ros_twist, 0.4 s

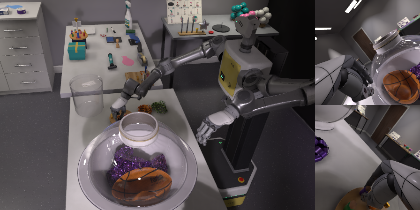R 789 -37 32, 4 6 -100, 87 49 7, 3, tips 16 36 134, 17 61 135, 7 48 67, -11 47 60. L 505 552 396, 39 15 -91, -85 -31 -42, 8, tips 17 -38 134, 25 -62 136, 7 -63 135, -12 -64 131. Base. Camera 908 1290 1204, -21 -76 -62, -97 23 5

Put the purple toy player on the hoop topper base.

right_twist: {linear: {x: 0.000, y: 0.000, z: -0.016}, angular: {x: 0.00, y: 0.00, z: 0.00}}
right_gripper: {position: 0.000}
right_thumb: {thumb_x: 0.005, thumb_y: 0.024, thumb_z: -0.015}
right_index: {index_x: 0.006, index_y: -0.024, index_z: -0.019}
right_middle: {middle_x: 0.000, middle_y: 0.000, middle_z: 0.000}
right_ring: {ring_x: 0.000, ring_y: 0.000, ring_z: 0.000}
left_twist: {linear: {x: 0.000, y: 0.000, z: 0.000}, angular: {x: 0.00, y: 0.00, z: 0.00}}
left_gripper: {position: 0.008}
left_thumb: {thumb_x: 0.000, thumb_y: 0.000, thumb_z: 0.000}
left_index: {index_x: 0.000, index_y: 0.000, index_z: 0.000}
left_middle: {middle_x: 0.000, middle_y: 0.000, middle_z: 0.000}
left_ring: {ring_x: 0.000, ring_y: 0.000, ring_z: 0.000}
cmd_vel: {linear: {x: 0.000, y: 0.000}, angular: {z: 0.000}}
